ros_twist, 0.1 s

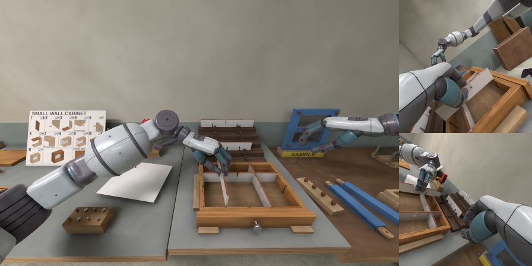R 647 -472 176, 29 23 -93, 74 56 37, 20, tips 22 52 151, 30 96 155, 6 90 155. L 648 -108 97, -11 -37 -92, 35 85 -38, 0, tips 28 -72 143, 30 -92 156, 6 -84 156. Camera 267 -9 448, 89 -9 -45, -10 -100 0

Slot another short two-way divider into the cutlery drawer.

right_twist: {linear: {x: 0.000, y: 0.000, z: 0.000}, angular: {x: 0.00, y: 0.00, z: 0.00}}
right_gripper: {position: 0.020}
right_thumb: {thumb_x: 0.000, thumb_y: 0.000, thumb_z: 0.000}
right_index: {index_x: 0.000, index_y: 0.000, index_z: 0.000}
right_middle: {middle_x: 0.000, middle_y: 0.000, middle_z: 0.000}
left_twist: {linear: {x: -0.001, y: 0.005, z: -0.024}, angular: {x: -0.04, y: -0.04, z: 0.01}}
left_gripper: {position: 0.000}
left_thumb: {thumb_x: 0.000, thumb_y: 0.000, thumb_z: 0.000}
left_index: {index_x: 0.000, index_y: 0.000, index_z: 0.000}
left_middle: {middle_x: 0.000, middle_y: 0.000, middle_z: 0.000}
